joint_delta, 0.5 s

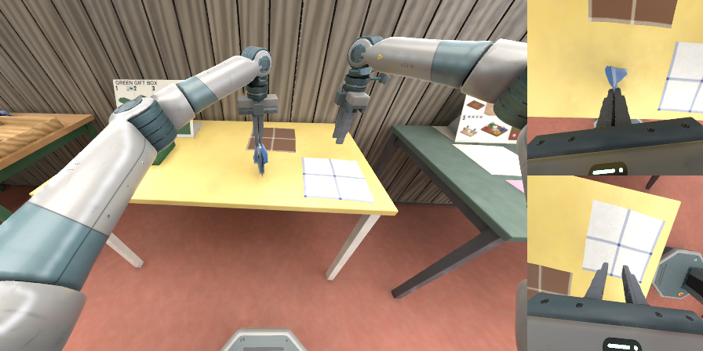R joints 114 33 -109 73 -70 90 -53, 716 -277 182, 0 1 -100, -100 1 0, 31. L joints 95 7 -76 59 86 -105 59, 726 16 157, 0 -1 -100, 11 -99 1, 3. Torso joints 555. Base. Head 0 41. Camera 141 -2 507, 75 0 -66, 0 -100 0

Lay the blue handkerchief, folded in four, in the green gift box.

R499500500500500499500500 L559573445567585506485501 B500500500 E499500
